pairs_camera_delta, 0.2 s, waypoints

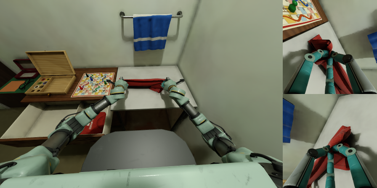R 197 -103 764, -5 -45 89, 2 89 45, 3, tips 0 -4 146, 9 8 146, -9 8 145. L -151 -105 766, -5 -45 89, -2 -89 -45, 4, tips 0 6 147, 9 -6 146, -10 -7 147. Base. Head -3 50. Camera 804, 0 -64 -77

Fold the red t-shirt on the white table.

R: position x=+0 y=+14 z=+2 rotation rx=-1.5 ry=+0.0 rz=+0.0 grip=+42 thumb thumb_x=+0 thumb_y=+34 thumb_z=-27 index index_x=-37 index_y=-24 index_z=-38 middle middle_x=+35 middle_y=-23 middle_z=-35 | L: position x=+1 y=+14 z=+2 rotation rx=+0.8 ry=+0.0 rz=+0.0 grip=+44 thumb thumb_x=+0 thumb_y=-35 thumb_z=-28 index index_x=-39 index_y=+24 index_z=-38 middle middle_x=+39 middle_y=+24 middle_z=-39 | base forward=+0 left=+0 turn_left=+0.0
